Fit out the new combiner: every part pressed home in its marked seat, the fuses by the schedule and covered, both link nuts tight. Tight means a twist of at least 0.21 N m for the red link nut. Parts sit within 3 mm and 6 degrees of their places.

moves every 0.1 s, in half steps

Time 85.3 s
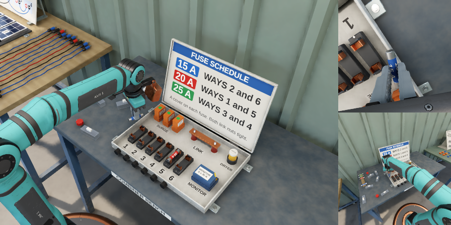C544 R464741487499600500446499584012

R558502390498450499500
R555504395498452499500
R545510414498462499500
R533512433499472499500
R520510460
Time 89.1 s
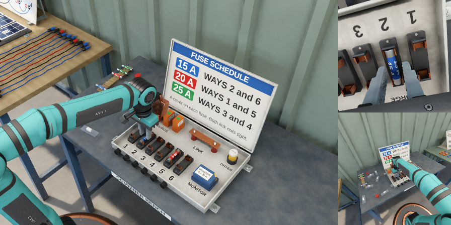C544 R473746468500600500425500566026

R482462553500518500500
R472472586500532500500
R464484611500542500500
R460490626500548500500
R456496635500550500500
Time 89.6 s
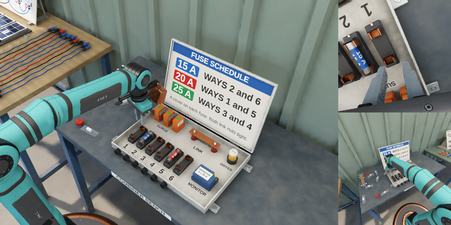C544 R468742486500600500442500581026

R455496637500552500500
R456498639502552501500
R456498638502552501500
R456498637502552501500
R456498637502552501500
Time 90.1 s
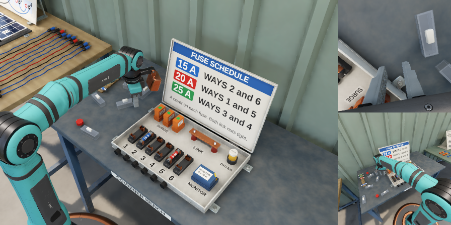C544 R460742513500600499473501596026

R456498637502552501500
R456498637502552500500
R456498637502552500500
R456498636500552500500
R456498637500552500500
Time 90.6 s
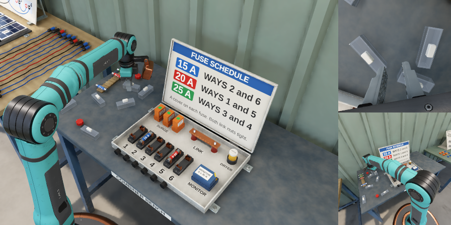C544 R452742539500600500507500600026

R455498638500552500500
R456500637502552502500
R457500638502550502500
R456500637502550501500
R457502634500550500500
